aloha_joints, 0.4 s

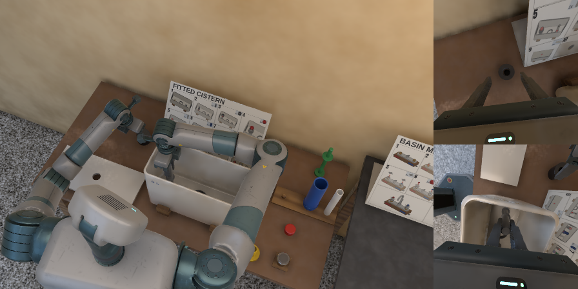R joints 78 17 -90 108 -102 90 7, 514 7 197, 0 0 -100, 99 -10 0, 21. L joints 37 21 -32 90 -148 93 14, 709 197 97, 31 -10 -95, -29 -96 0, 83. Torso joints 756. Base. Camera -211 -263 1643, 52 7 -85, 20 -98 4
[0.653, 0.362, -0.557, 1.570, -2.584, 1.621, 0.249, 0.65, 1.363, 0.292, -1.573, 1.877, -1.786, 1.570, 0.116, 0.16, 0.756, 0.000, 0.000, 0.000]

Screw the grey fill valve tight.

[0.654, 0.362, -0.557, 1.572, -2.585, 1.622, 0.249, 0.65, 1.310, 0.292, -1.506, 1.877, -1.817, 1.634, 1.174, 0.07, 0.756, 0.000, 0.000, 0.000]
